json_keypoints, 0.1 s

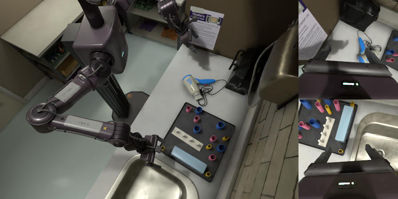R 371 -544 1066, 49 -7 -87, -13 -99 0, 110. L 553 88 1151, 64 -4 -77, -6 -100 0, 110. Base. Camera 428 -661 1907, -15 44 -89, 99 8 -12
{"right": {"points": [311.9, -536.5, 1170.6, 379.2, -479.9, 1066.2, 362.4, -608.8, 1066.5]}, "left": {"points": [475.9, 92.3, 1243.2, 549.0, 23.0, 1151.2, 556.9, 152.7, 1151.4]}, "base": [0.0, 0.0, 0.000]}

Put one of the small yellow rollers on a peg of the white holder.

{"right": {"points": [315.0, -512.0, 1127.6, 377.0, -470.8, 1023.2, 371.6, -560.6, 1023.3]}, "left": {"points": [476.3, 92.1, 1243.0, 549.4, 22.8, 1151.0, 557.3, 152.5, 1151.3]}, "base": [0.1, 0.0, 0.000]}
